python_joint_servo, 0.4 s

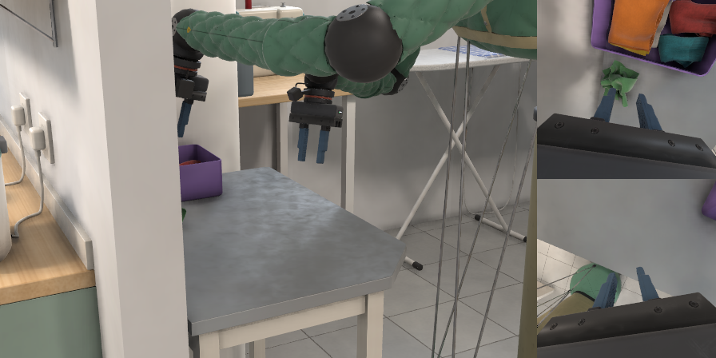R joints 1 37 -36 131 29 -89 5, 480 -145 92, 19 20 -96, 71 -70 0, 35. L joints 64 14 -82 88 50 -85 -7, 798 -126 186, 26 0 -97, -95 -17 -25, 37. Torso joints 890. Base. Camera 1019 1443 560, -25 -92 -30, -96 27 -2
right.servo_j([0.015, 0.645, -0.624, 2.282, 0.509, -1.557, 0.089])
right.gripper.move(0.035)
left.servo_j([1.115, 0.251, -1.437, 1.541, 0.875, -1.488, -0.129])
left.gripper.move(0.037)
torso.move(0.890)
base.move(0.000, 0.000, 0.000)

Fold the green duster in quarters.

right.servo_j([0.014, 0.645, -0.624, 2.280, 0.509, -1.555, 0.088])
left.servo_j([1.084, 0.322, -1.417, 1.566, 0.933, -1.456, -0.181])
